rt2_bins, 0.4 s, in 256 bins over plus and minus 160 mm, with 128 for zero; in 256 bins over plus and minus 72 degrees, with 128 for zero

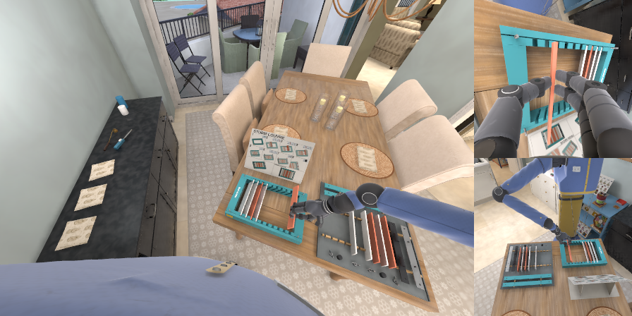R 541 -149 140, -3 50 -86, 1 86 50, 1, tips 0 -12 176, 15 11 178, -15 11 177. Base. Camera 129 19 975, 61 23 -76, 35 -94 -1

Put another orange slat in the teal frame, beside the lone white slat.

0 125 194 122 139 129 128 255 128 128 128 128 128 128 128 128 128 128 128 128
